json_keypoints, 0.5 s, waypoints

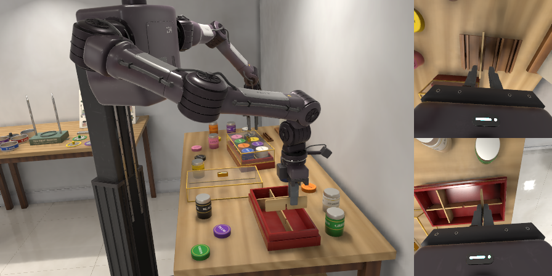R 515 -13 110, 0 -1 -100, 43 -90 0, 3. L 206 718 77, 0 -1 -100, 86 51 0, 26. Base. Camera 629 -872 613, -37 87 -33, 93 37 -7
{"right": {"points": [515.1, -12.5, 229.9, 509.6, -2.7, 109.8, 519.5, -23.6, 109.9]}, "left": {"points": [205.3, 718.3, 197.1, 225.4, 729.5, 77.1, 185.8, 705.9, 77.1]}, "base": [0.0, 0.0, 0.000]}

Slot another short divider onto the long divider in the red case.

{"right": {"points": [526.7, -5.9, 209.5, 510.2, -3.1, 90.3, 519.2, -21.2, 90.3]}, "left": {"points": [205.2, 718.4, 197.0, 225.2, 729.6, 77.0, 185.6, 706.0, 77.1]}, "base": [0.0, -0.1, 0.000]}
